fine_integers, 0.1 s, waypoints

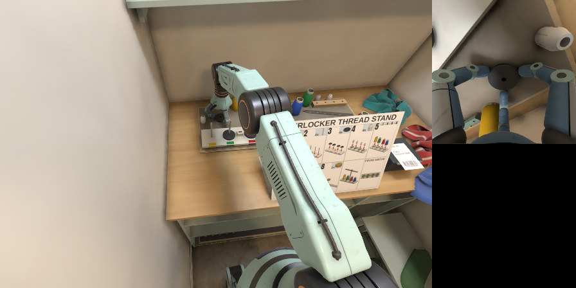R 691 97 18, 3 1 -100, 95 30 3, 56, tips 0 -36 137, 31 18 137, -31 18 137. Base. Camera 41 201 707, 58 -7 -81, -12 -99 0
69075,9706,1811,18512,25154,376,5598,0,-3586,13704,3145,1783,13716,-3123,1780,13707,0,0,0

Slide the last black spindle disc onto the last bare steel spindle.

69048,9702,1280,18450,25260,373,4639,0,-3191,13383,2794,1605,13343,-2774,1595,13332,1,41,4
